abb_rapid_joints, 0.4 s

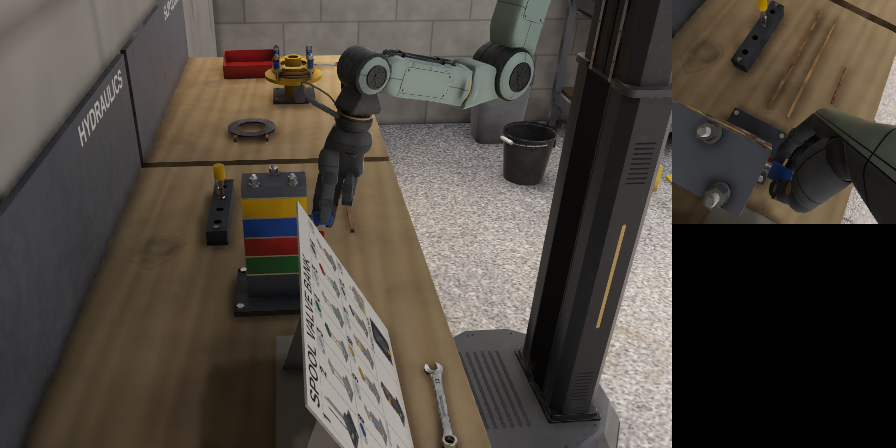R joints -30 9 97 -3 -96 128, 531 262 163, 23 62 -75, -1 -77 -64, 17, tips 19 37 148, 30 74 150, 8 73 149, -14 51 67. Torso joints 833. Base. Camera 600 1274 733, -8 -86 -50, -100 9 1
MoveAbsJ [-29.6,8.8,97.4,-3.2,-96.3,127.8], vmax, fine, tool0;
g_MoveTo 17.5;
Set_thumb [19.2,36.9,148.3];
Set_index [30.4,73.8,150.1];
Set_middle [7.5,73.3,149.2];
Set_ring [-13.6,51.3,67.5];
Set_torso [833.2];
Set_base [0.0,0.0,0.0];

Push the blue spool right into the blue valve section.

MoveAbsJ [-28.8,10.3,95.3,-3.3,-95.6,127.1], vmax, fine, tool0;
g_MoveTo 2.5;
Set_thumb [21.6,60.2,140.9];
Set_index [28.3,59.1,145.1];
Set_middle [7.1,62.9,144.9];
Set_ring [-13.5,50.5,68.0];
